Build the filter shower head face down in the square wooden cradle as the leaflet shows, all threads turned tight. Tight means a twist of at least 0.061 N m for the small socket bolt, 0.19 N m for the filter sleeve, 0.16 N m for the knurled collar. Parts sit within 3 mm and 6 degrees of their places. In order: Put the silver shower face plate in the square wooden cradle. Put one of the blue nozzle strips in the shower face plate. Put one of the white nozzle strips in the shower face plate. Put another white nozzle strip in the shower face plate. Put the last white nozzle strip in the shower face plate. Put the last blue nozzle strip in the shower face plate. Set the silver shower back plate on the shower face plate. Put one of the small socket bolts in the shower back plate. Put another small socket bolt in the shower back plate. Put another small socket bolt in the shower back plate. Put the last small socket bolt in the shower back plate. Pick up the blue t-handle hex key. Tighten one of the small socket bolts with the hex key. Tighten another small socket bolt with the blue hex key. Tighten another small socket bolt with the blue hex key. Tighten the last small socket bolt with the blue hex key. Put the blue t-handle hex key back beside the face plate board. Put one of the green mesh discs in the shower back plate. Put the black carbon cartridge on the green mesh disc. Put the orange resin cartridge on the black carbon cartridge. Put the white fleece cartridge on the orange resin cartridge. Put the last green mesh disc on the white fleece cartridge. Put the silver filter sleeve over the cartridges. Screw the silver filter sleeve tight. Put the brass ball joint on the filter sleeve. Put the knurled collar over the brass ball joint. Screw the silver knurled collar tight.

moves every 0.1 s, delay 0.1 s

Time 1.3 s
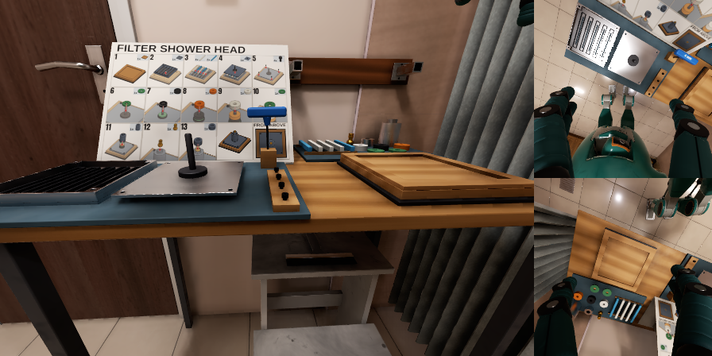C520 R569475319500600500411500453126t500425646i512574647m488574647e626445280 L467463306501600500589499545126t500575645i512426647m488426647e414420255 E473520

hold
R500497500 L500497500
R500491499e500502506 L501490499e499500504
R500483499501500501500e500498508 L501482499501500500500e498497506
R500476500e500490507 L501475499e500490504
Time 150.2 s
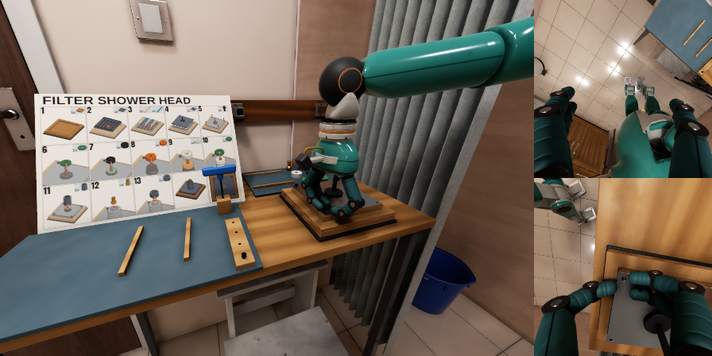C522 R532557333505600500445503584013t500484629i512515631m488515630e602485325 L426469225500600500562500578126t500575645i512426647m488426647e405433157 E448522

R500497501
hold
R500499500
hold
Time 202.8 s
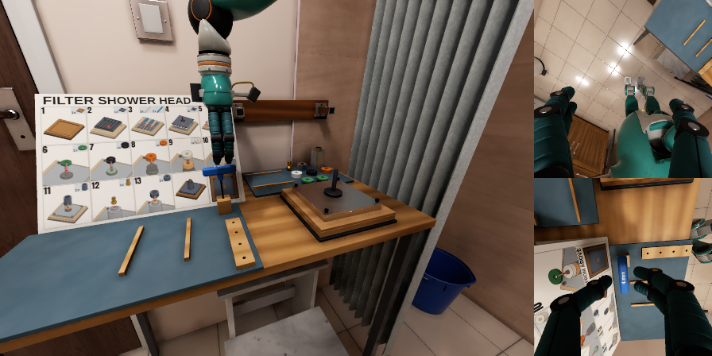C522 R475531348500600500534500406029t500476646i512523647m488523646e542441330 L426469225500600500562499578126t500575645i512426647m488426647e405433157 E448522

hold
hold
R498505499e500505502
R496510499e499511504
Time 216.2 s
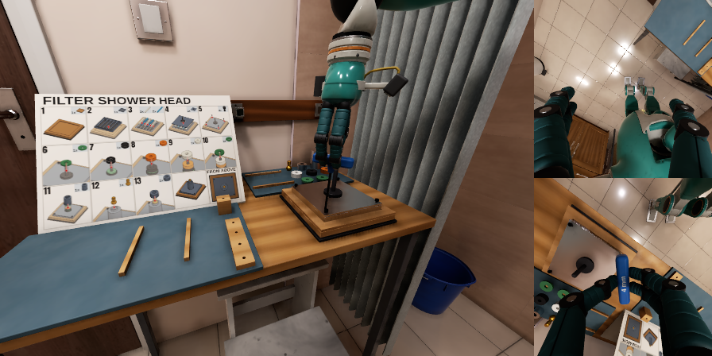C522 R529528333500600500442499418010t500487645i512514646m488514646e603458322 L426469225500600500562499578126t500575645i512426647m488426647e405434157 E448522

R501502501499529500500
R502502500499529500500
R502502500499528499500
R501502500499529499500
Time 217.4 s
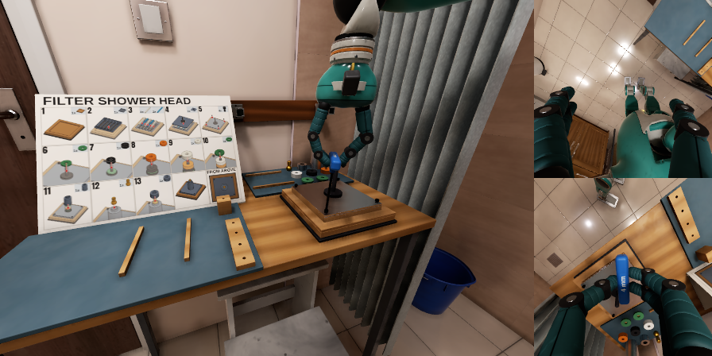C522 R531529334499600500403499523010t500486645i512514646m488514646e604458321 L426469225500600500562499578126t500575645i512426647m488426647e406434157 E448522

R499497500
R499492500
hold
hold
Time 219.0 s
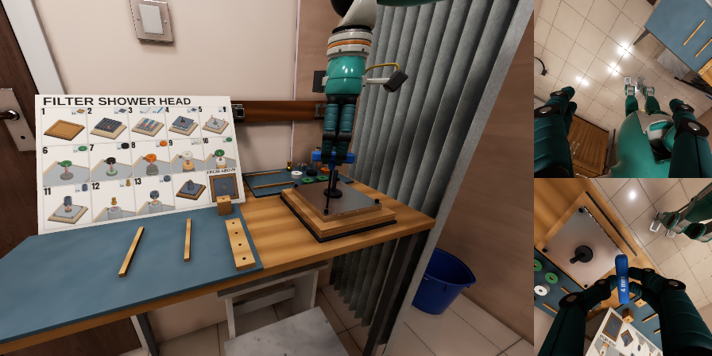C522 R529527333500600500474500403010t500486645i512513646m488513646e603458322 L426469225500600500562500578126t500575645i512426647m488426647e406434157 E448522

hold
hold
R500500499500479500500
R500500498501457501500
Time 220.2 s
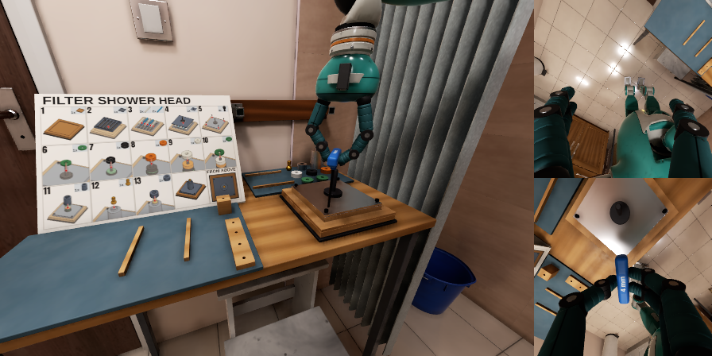C522 R530526331500600499594500466010t500486645i512513646m488513646e604460322 L426469225500600500562499578126t500575645i512426647m488426647e405433157 E448522

hold
hold
R500502501500515500500
R499503503500529500500e498495500
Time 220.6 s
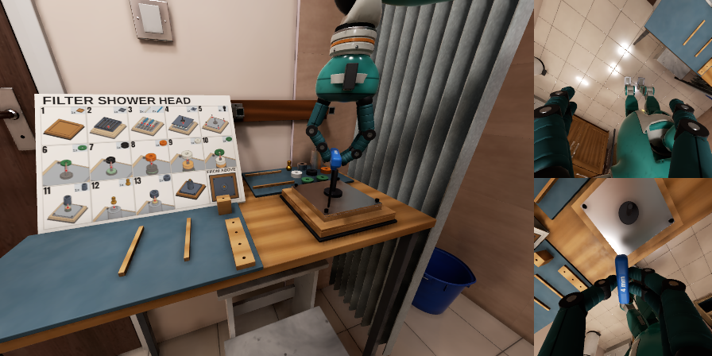C522 R530526331500600499597500476010t500486645i512513646m488513646e604460322 L426469225500600500562499578126t500575645i512426647m488426647e405434157 E448522

R498503503500535500500
R498503503500533500500
R499502502500521500500
hold
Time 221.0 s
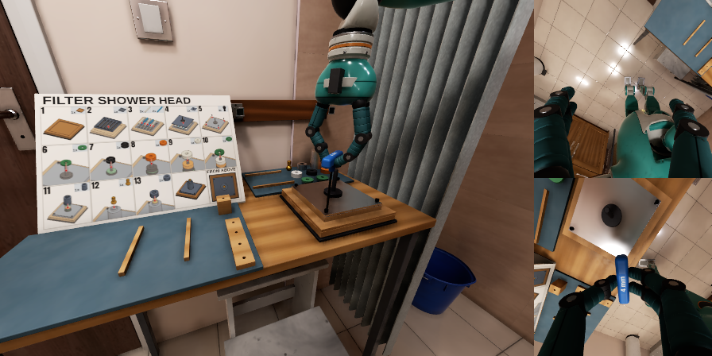C522 R529528333500600500576500436010t500486645i512513646m488513646e603458322 L426469225500600500562500578126t500575645i512426647m488426647e405434157 E448522

hold
hold
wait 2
R500501500t500519491m500485494
R500503500
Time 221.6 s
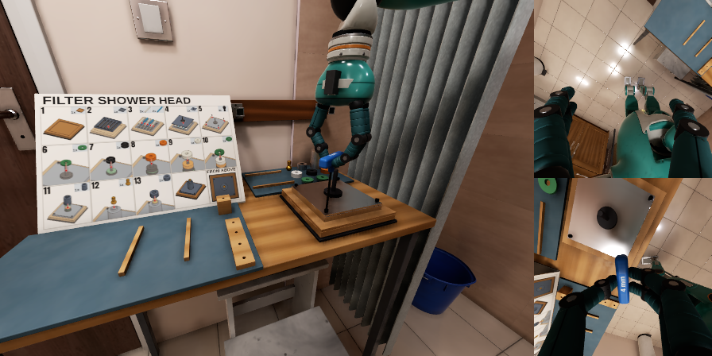C522 R529528333500600500572500431010t500486645i512513646m488513646e603458322 L426469225500600500562500578126t500575645i512426647m488426647e405433157 E448522

R500503500
R500503500
hold
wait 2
R501501500
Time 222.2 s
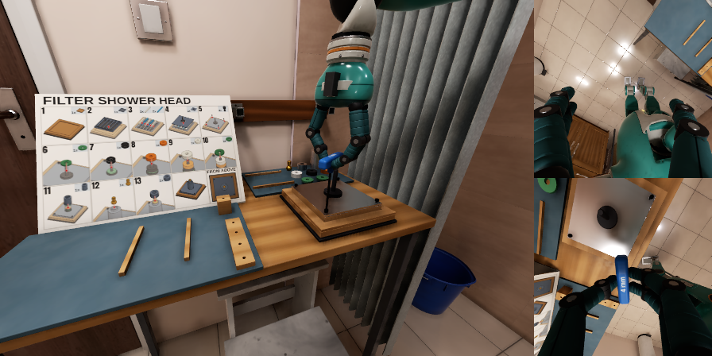C522 R529528333499600500572501431010t500486645i512513646m488514646e603458322 L426469225500600500562499578126t500575645i512426647m488426647e405434157 E448522

R501499500
R500499500
R500499499
hold
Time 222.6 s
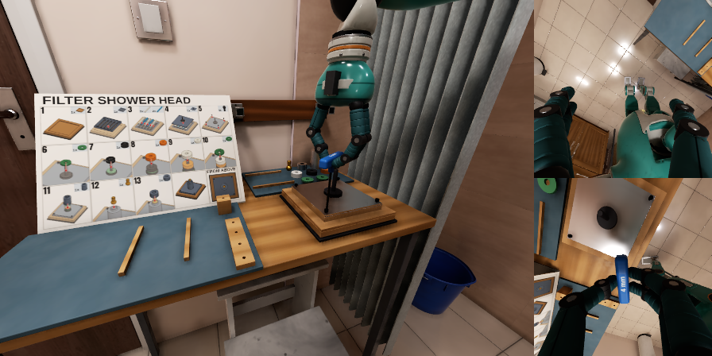C522 R529528333500600500572500431010t500486645i512513646m488514646e603458322 L426469225500600500562500578126t500575645i512426647m488426647e405434157 E448522

hold
hold
R499500500
R499500499
hold
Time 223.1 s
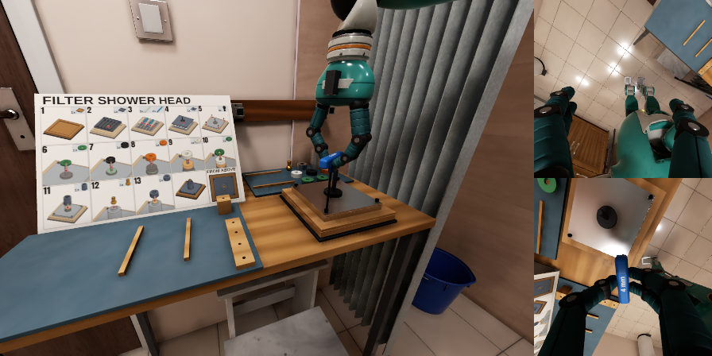C522 R529528332500600500572500431010t500486645i512513646m488514646e603458322 L426469225500600500562500578126t500575645i512426647m488426647e405433157 E448522

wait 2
R500501500
R500502500
R500503500
hold
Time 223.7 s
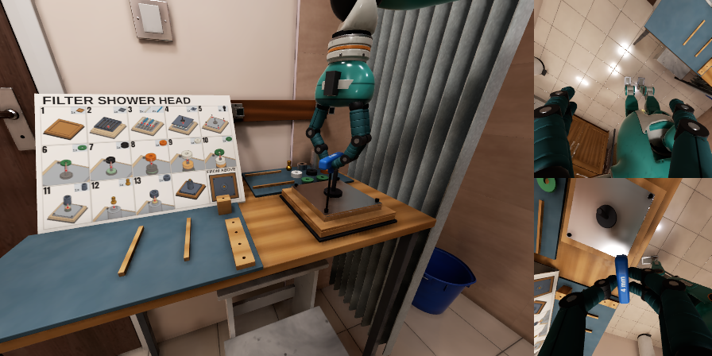C522 R529528332500600500572500431010t500486645i512513646m488514646e603458322 L426469225500600500562500578126t500575645i512426647m488426647e405433157 E448522

R500502500
hold
R500502500499500499500
hold
hold
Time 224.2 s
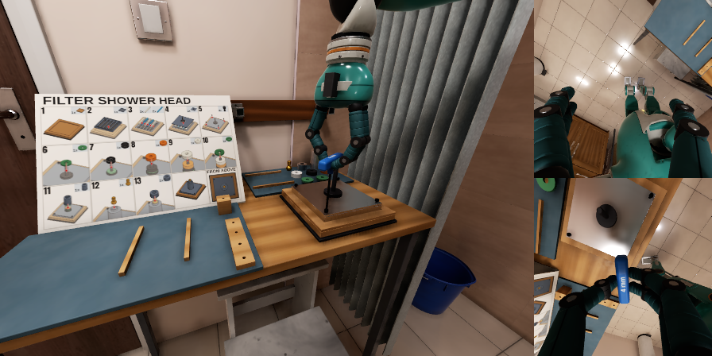C522 R529529332500600500572500431010t500486645i512513646m488514646e602458322 L426469225500600500562499578126t500575645i512426647m488426647e405434157 E448522

hold
R501502501500517500500
R501502501500535500500
R500501501499542500500
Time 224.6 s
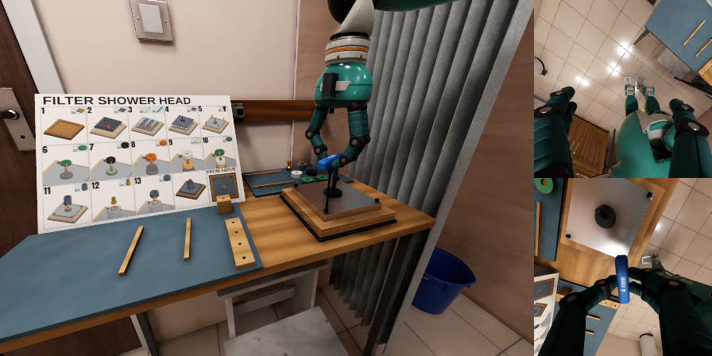C522 R529529332500600500565500424010t500486645i512513646m488514646e602458322 L426469225500600500562499578126t500575645i512426647m488426647e405434157 E448522

R500500501499542500500
R501501502499542500500e499495499
R501501501499542500500
R501501501499543499500
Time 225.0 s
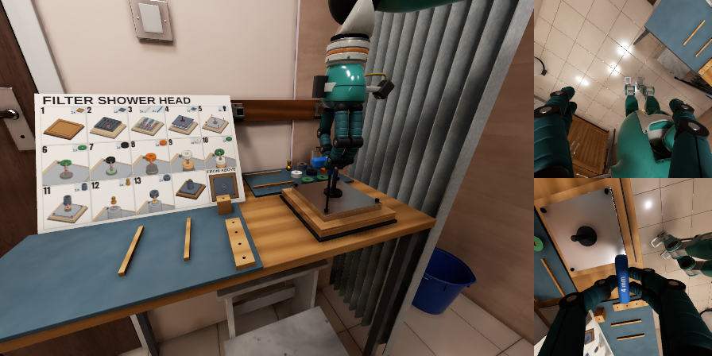C522 R529529333500600500509500400010t500486645i512513646m488514646e602458322 L426469225500600500562500578126t500575645i512426647m488426647e405434157 E448522

R500501501499540499500
R500500501500525500500
R501500500500509500500
hold
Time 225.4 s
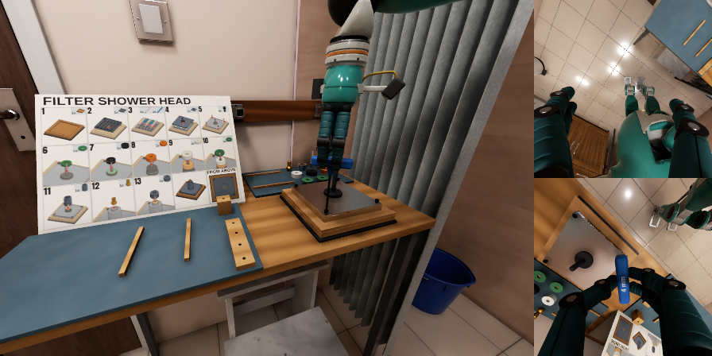C522 R529529333500600500458500409010t500486645i512513646m488514646e602457322 L426469225500600500562500578126t500575645i512426647m488426647e406434157 E448522

R500501500
R500501500500503500500
R501501500499522500500
R501501501499543500500
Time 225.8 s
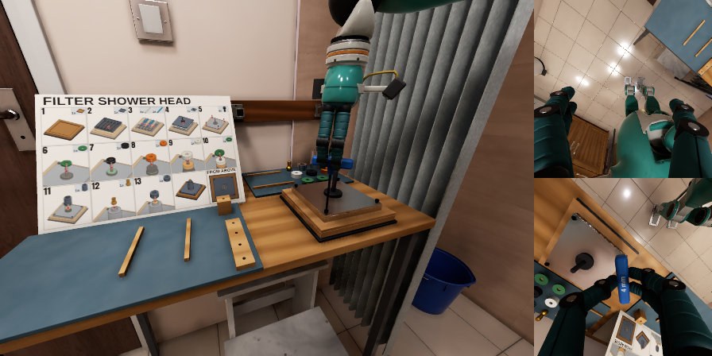C522 R529529333500600500455500411010t500486645i512513646m488514646e602457322 L426469225500600500562499578126t500575645i512426647m488426647e406434157 E448522

R502501501499552500500
R502501500499554500500
R502501499499555500500
R502501499499556499500e501498499
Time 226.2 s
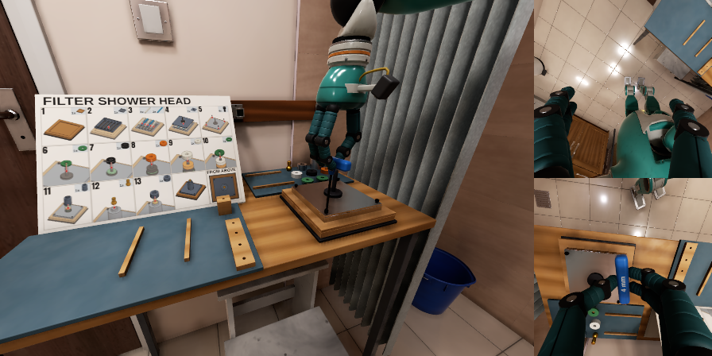C522 R530529334500600500408500460010t500486645i512513646m488514646e603458322 L426469225500600500562499578126t500575645i512426647m488426647e406434157 E448522

R502501499498555500500
R501501499498555500500
R501501499499555500500
R501501498499554500500
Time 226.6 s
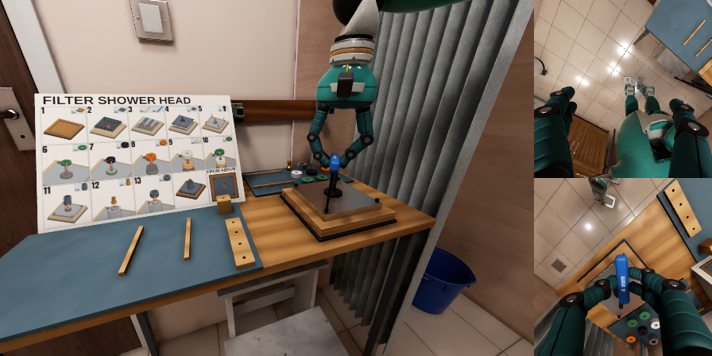C522 R531529333500600500408500540010t500486645i512513646m488514646e604458321 L426469225500600500562499578126t500575645i512426647m488426647e405433157 E448522

R501501498499554500500e500497499
R500501498499555500500e500500500
R499501498499555500500
R499501498499554500500
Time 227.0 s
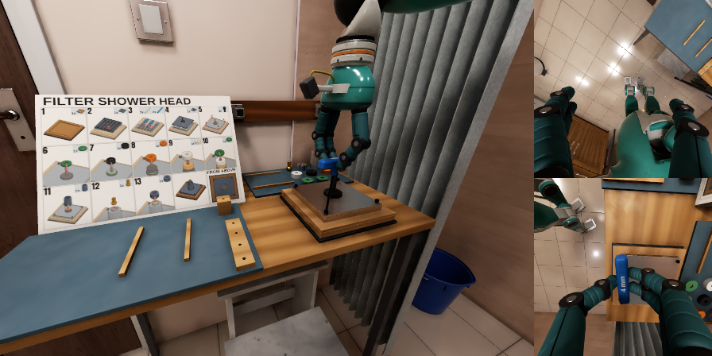C522 R531530333500600500466500594010t500486645i512513646m488514646e604458321 L426469225500600501562499578126t500575645i512426647m488426647e406434157 E448522

R499501498499555500500
R499501498499555500500
R498501499499554500500
R498501499499554500500
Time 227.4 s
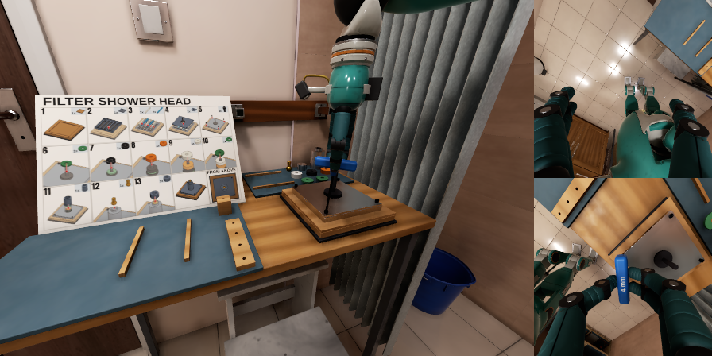C522 R531530332500600500544500590010t500486645i512513646m488514646e604459321 L426469225500600500562500578126t500575645i512426647m488426647e406434157 E448522

R498501500499555500500
R498501500499549500500
R499501500499518500500
R500500500500487500500e501497499
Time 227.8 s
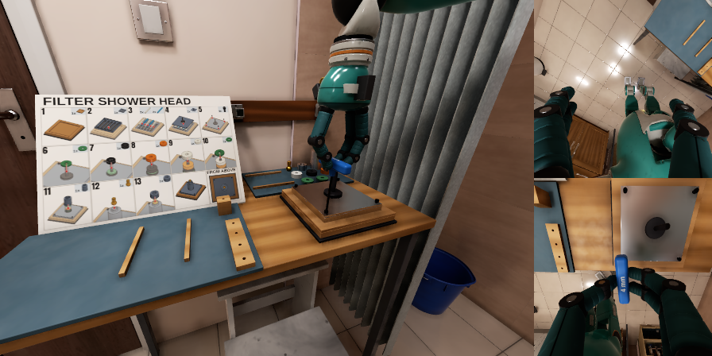C522 R530530332500600500594500533010t500486645i512513646m488514646e603459322 L426469225500600500562499578126t500575645i512426647m488426647e406434157 E448522

R501498500500482500500
R501495500500488500500
R500495501501474501500
R501498501501454501500
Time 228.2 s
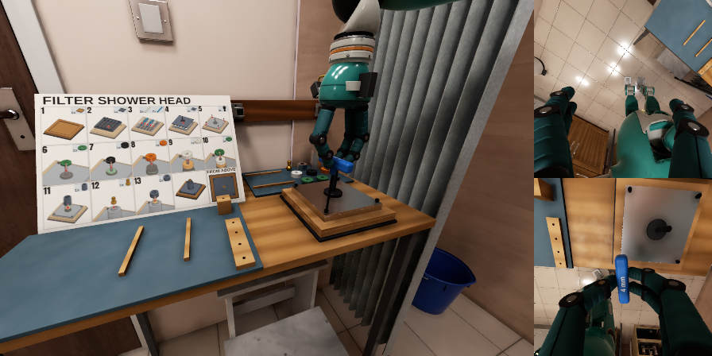C522 R530528331500600500588500548010t500486645i512513646m488514646e603458321 L426469225500600500562499578126t500575645i512426647m488426647e406433157 E448522

R502500501501444500500
R502500501501441500500
R501500501501441500500e501498499
R501499502501441500500
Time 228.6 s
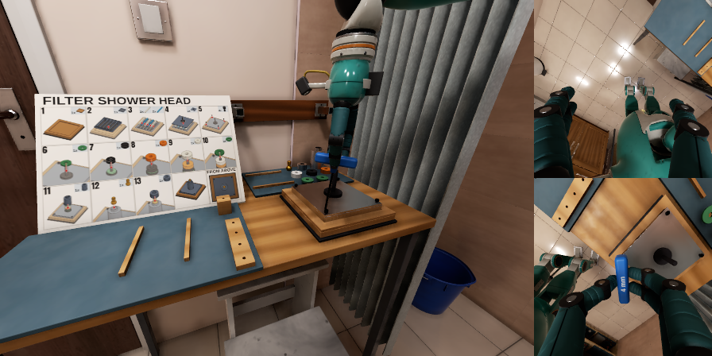C522 R531528332500600500531500595010t500486645i512513646m488514646e604460321 L426469225500600500562499578126t500575645i512426647m488426647e406434157 E448522

R501500502501441500500
R500500502501441500500
R499500502501441500500
R499499502500441500500
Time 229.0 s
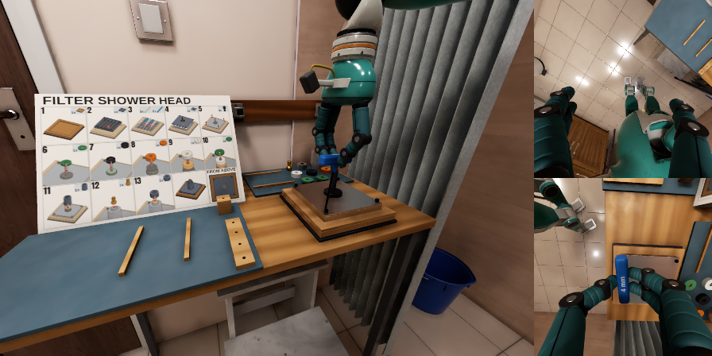C522 R531528333500600500447500585010t500486645i512513646m488514646e605460321 L426469225500600500562499578126t500575645i512426647m488426647e405434157 E448522

R499500502500441500500t500520491i500484494e499498501
R499500501501441500500
R498500501501441501500
R498500501501441501500
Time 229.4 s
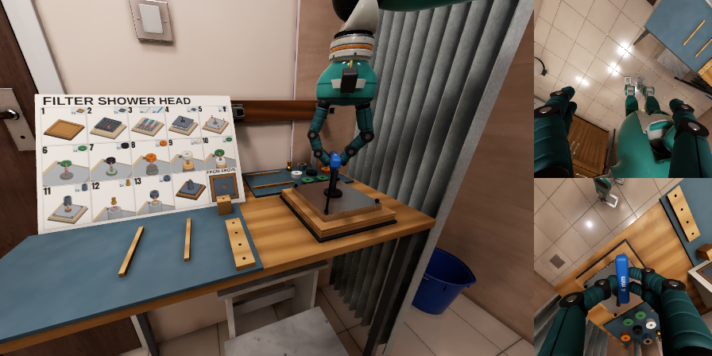C522 R531528333500600500401500514010t500486645i512514646m488514646e604460322 L426469225500600501562499578126t500575645i512426647m488426647e406434157 E448522

R498500500501441500500e498498501
R498499500501441500500
R498499499501441500500
R498499499501441501500
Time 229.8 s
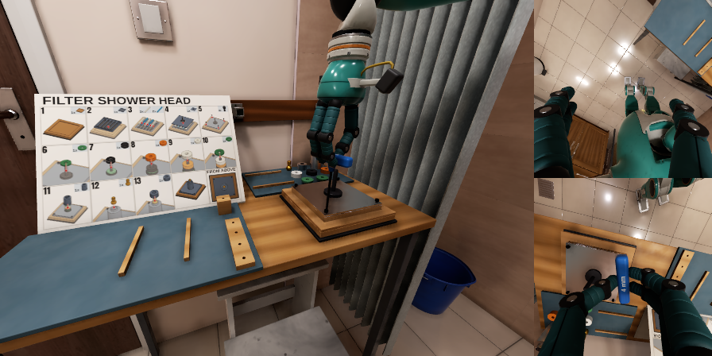C522 R530528333500600500426500433010t500486645i512514646m488514646e603459322 L426469225500600500562500578126t500575645i512426647m488426647e405434157 E448522

R499500498501441500500e498499501
R499500498501441500500
R499500498501441500500
R500500498501441500500e500499500
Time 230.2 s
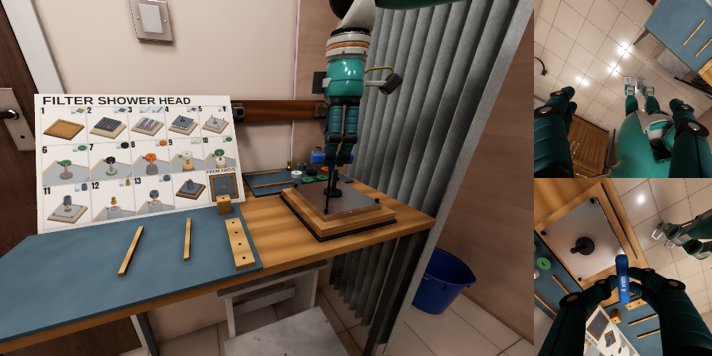C522 R529527333500600500504500400010t500486645i512514646m488514646e603460323 L426469225500600501562499578126t500575645i512426647m488426647e406434157 E448522

R500500498501441500500
R500500498501445501500
R500500499500465501500
hold
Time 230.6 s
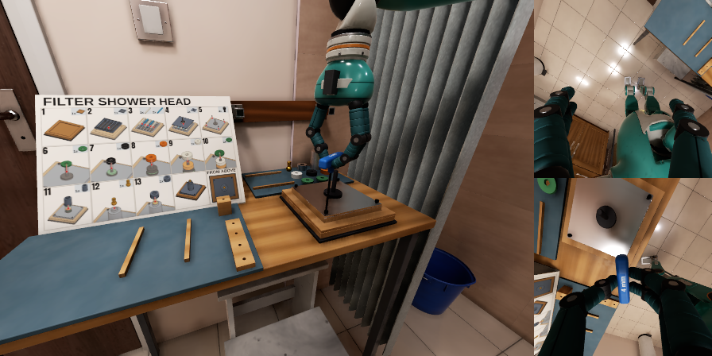C522 R529528332500600500578500437010t500486645i512514646m488514646e603461323 L426470225500600500562500578126t500575645i512426647m488426647e406434157 E448522

hold
hold
R501501501
R502502502500500499500
R502502502t500519491i500483493
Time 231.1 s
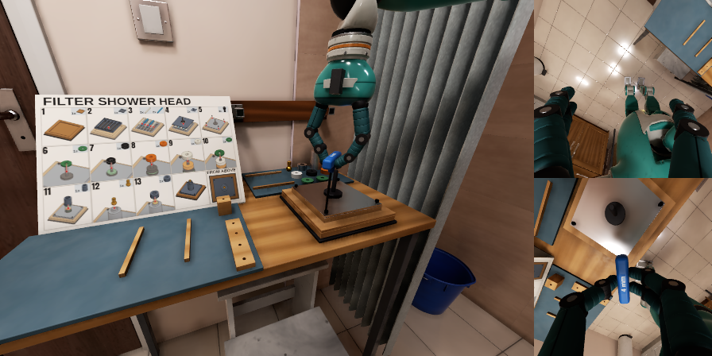C522 R529528332500600500584500446010t500486645i512514646m488514646e603461322 L426469225500600500562500578126t500575645i512426647m488426647e406434157 E448522

hold
hold
hold
R499500500
hold
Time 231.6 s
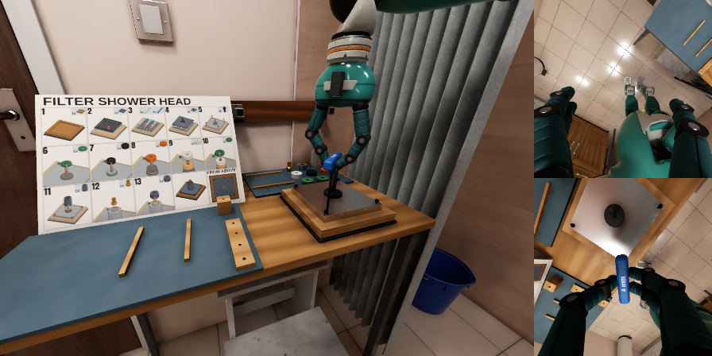C522 R530528333501600500584499446010t500486645i512514646m488514646e603461322 L426469225500600500562499578126t500575645i512426647m488426647e406434157 E448522

R499502500
R500504500
hold
R500501500
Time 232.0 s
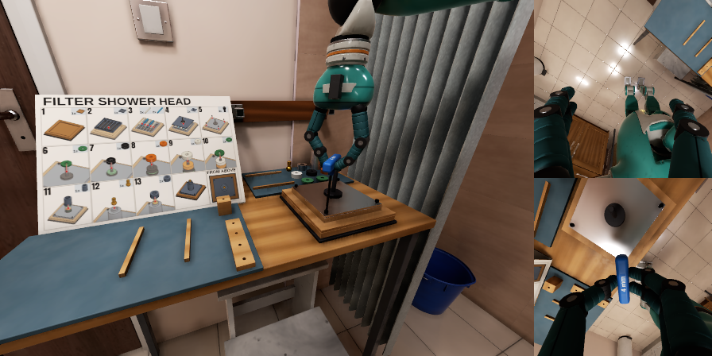C522 R529530333501600500584499446010t500486645i512514646m488514646e603461323 L426469225500600500562499578126t500575645i512426647m488426647e406434157 E448522

hold
hold
R500500501500523500500
R500500502500547500500
R500500502499556500500e500497499
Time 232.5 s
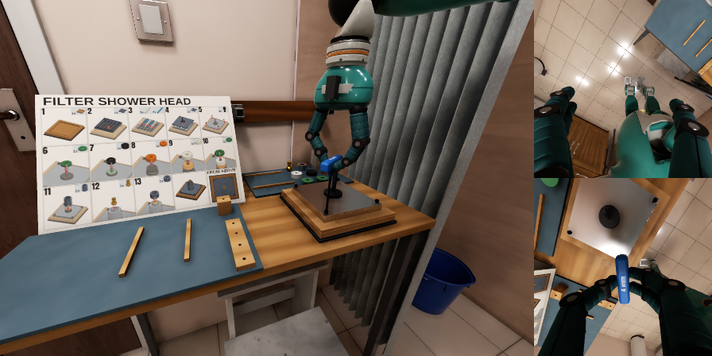C522 R529530333500600500570500428010t500486645i512514646m488514646e603461323 L426469225500600500562499578126t500575645i512426647m488426647e406434157 E448522

R500500502499557500500
R501500502499557500500
R501500502499557500500
R501500501499557500500
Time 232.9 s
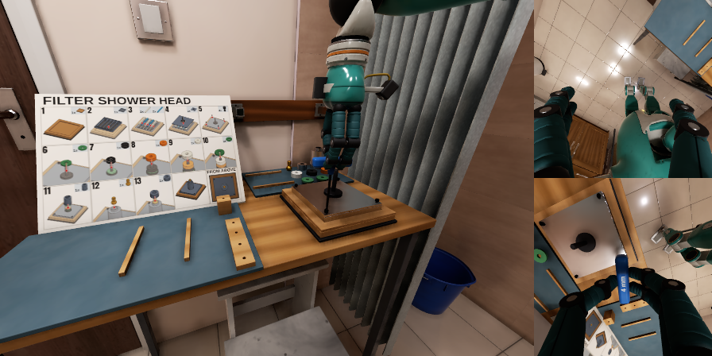C522 R530529334500600500493500400010t500486645i512514646m488514646e603460322 L426469225500600500562499578126t500575645i512426647m488426647e406434157 E448522

R501500501499557500500e503498498
R502500501499557500500
R502500500499557500500
R502500500499557500500
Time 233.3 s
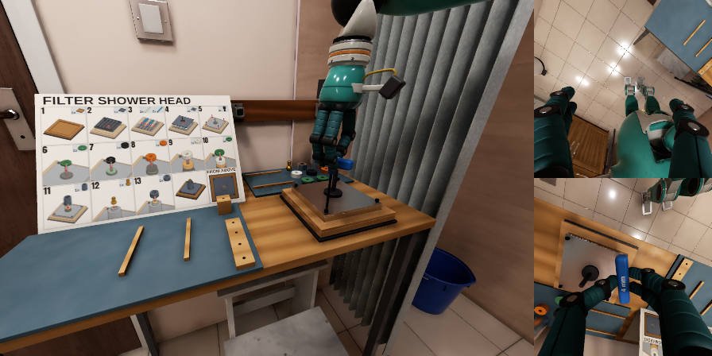C522 R530529334499600500421499439010t500486645i512514646m488514646e604460322 L426469225500600500562499578126t500575645i512426647m488426647e406434157 E448522

R502500499499557500500
R501500499499557500500e503497498
R501500499499557500500
R501500498499557500500
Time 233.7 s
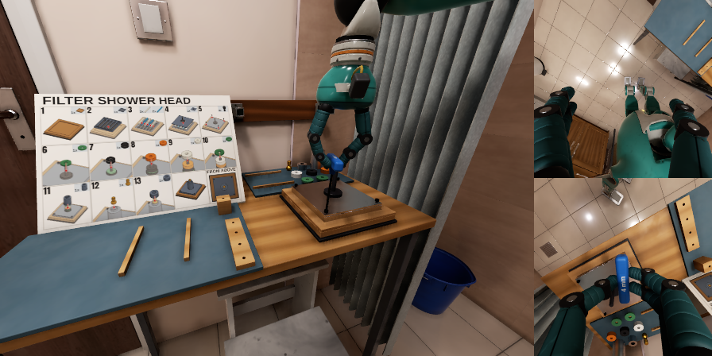C522 R531529334499600501402499518010t500486645i512514646m488514646e605460321 L426469225500600500562500578126t500575645i512426647m488426647e405434157 E448522

R501500498499557500500
R501500499499557500500
R500500499499557501500
R499500498499557501500e501497499
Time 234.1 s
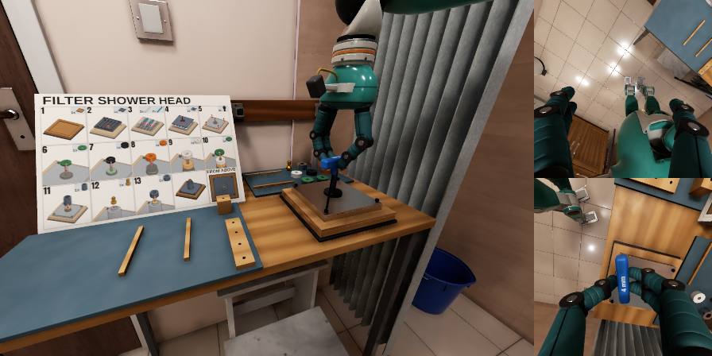C522 R531529333500600501449499586010t500486645i512514646m488514646e605460321 L426469225500600500562500578126t500575645i512426647m488426647e405433157 E448522

R499500498499557500500
R499500499499557500500
R498500499499557500500
R498500499499557500500
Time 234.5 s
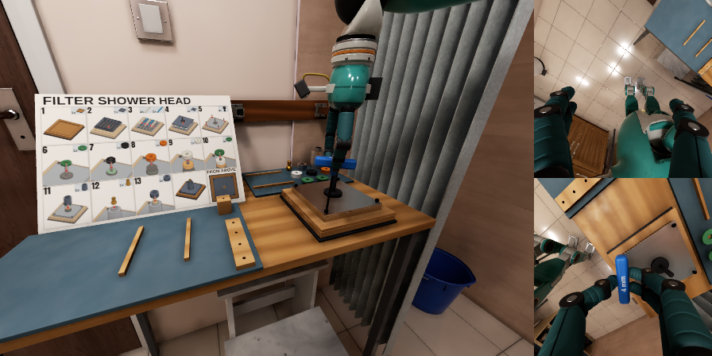C522 R531529333500600501530499595010t500486645i512514647m488514646e605459321 L426469225500600500562499578126t500575645i512426647m488426647e406434157 E448522

R499500499499557500500
R499500500499557500500e497496501
R498500500499551500500
R499500500500519500500
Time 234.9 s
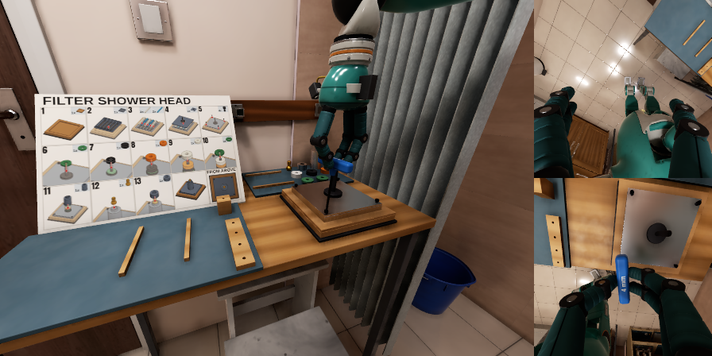C522 R530530332501600501591499542010t500486645i512514646m488514646e603459322 L426469225500600500562500578126t500575645i512426647m488426647e406434157 E448522

R500499500500487500500
R501496500500482501500i500482492
R501494500500489501500
R501496500501475500500
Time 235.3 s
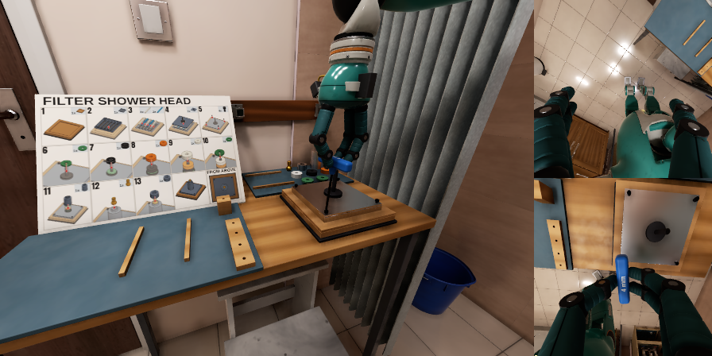C522 R530529332500600501588500547010t500486645i512514646m488514646e604459322 L426469225500600500562500578126t500575645i512426647m488426647e406434157 E448522

R501498500501454499500e502498499
R501499501501443500500
R502500501501441500500
R501500502501441500500
